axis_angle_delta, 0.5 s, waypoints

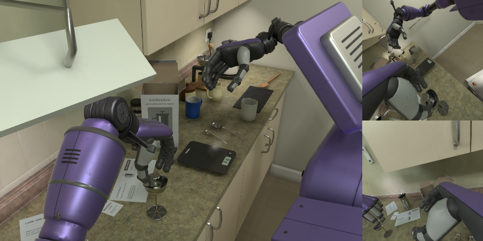R 637 -259 331, -9 78 -62, 99 11 0, 73, tips 26 32 218, 37 131 219, 7 131 219, -22 132 213, -48 136 191. L 606 177 181, 4 -5 -100, -9 99 -5, 61, tips 27 -38 217, 41 -125 219, 11 -126 219, -17 -70 115, -37 -68 104. Camera 32 824 875, 51 -70 -50, -80 -59 1

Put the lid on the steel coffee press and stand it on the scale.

right position: 0.0 0.0 0.0; gripper: 7.3; thumb: 0.0 0.0 0.0; index: 0.0 0.0 0.0; middle: 0.0 -0.1 0.0; ring: 0.0 0.0 0.0; little: 0.0 0.0 0.0
left position: 0.0 0.0 -0.6; rotation: -0.72 -0.63 0.28 0.1; gripper: 4.8; thumb: 0.0 -1.2 -0.2; index: -0.1 0.9 -0.1; middle: 0.0 0.7 -0.1; ring: 0.0 0.0 -0.2; little: 0.1 0.0 -0.3
